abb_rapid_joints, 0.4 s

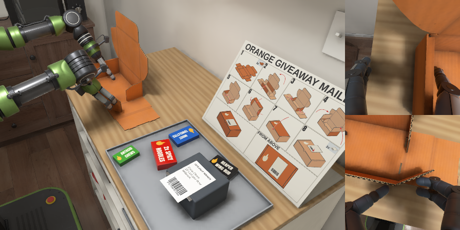R joints -9 -12 108 41 -81 70, 457 -90 37, 43 8 -90, 29 -95 5, 49, tips 0 -33 129, 12 33 131, -12 33 130. L joints 2 1 94 38 -77 75, 558 178 21, 41 6 -91, -1 -100 -7, 126, tips 0 77 145, 12 -74 147, -12 -74 146. Torso joints 731. Base. Camera 235 -916 624, 41 67 -62, 85 -52 1
T_ROB_R: MoveAbsJ [-8.6,-11.7,108.5,41.0,-81.0,70.4], vmax, fine, tool0;
T_ROB_R: g_MoveTo 48.7;
T_ROB_R: Set_thumb [0.0,-33.2,129.4];
T_ROB_R: Set_index [11.5,32.8,130.8];
T_ROB_R: Set_middle [-11.5,32.5,130.5];
T_ROB_L: MoveAbsJ [2.1,1.0,93.6,38.2,-77.2,74.9], vmax, fine, tool0;
T_ROB_L: g_MoveTo 126.1;
T_ROB_L: Set_thumb [0.0,76.7,144.9];
T_ROB_L: Set_index [11.5,-74.0,146.8];
T_ROB_L: Set_middle [-11.5,-73.6,146.5];
Set_torso [731.1];
Set_base [0.0,0.0,0.0];

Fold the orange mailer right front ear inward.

T_ROB_R: MoveAbsJ [-13.3,-6.8,105.5,38.8,-88.7,62.6], vmax, fine, tool0;
T_ROB_R: g_MoveTo 48.3;
T_ROB_R: Set_thumb [0.0,-33.5,128.9];
T_ROB_R: Set_index [11.5,31.7,130.5];
T_ROB_R: Set_middle [-11.5,32.3,130.5];
T_ROB_L: MoveAbsJ [0.4,1.2,92.2,33.8,-75.6,75.9], vmax, fine, tool0;
T_ROB_L: g_MoveTo 118.2;
T_ROB_L: Set_thumb [0.0,55.5,151.8];
T_ROB_L: Set_index [11.5,-73.5,146.5];
T_ROB_L: Set_middle [-11.5,-73.7,146.4];
Set_torso [730.2];
